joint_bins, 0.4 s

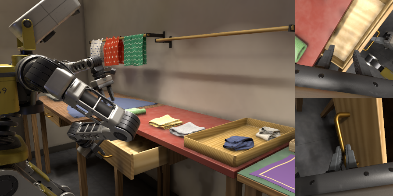R joints 52 25 -114 120 -4 -78 21, 312 -8 666, 61 26 -75, 77 1 63, 10. L joints 83 41 -77 120 78 -86 7, 416 90 901, 25 -19 -95, -92 -36 -17, 45. Torso joints 319. Base. Camera -121 -999 1130, 57 80 -18, 81 -58 -2

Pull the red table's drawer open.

127 128 129 139 149 125 128 17 128 128 128 128 128 128 128 104 128 128 128 128
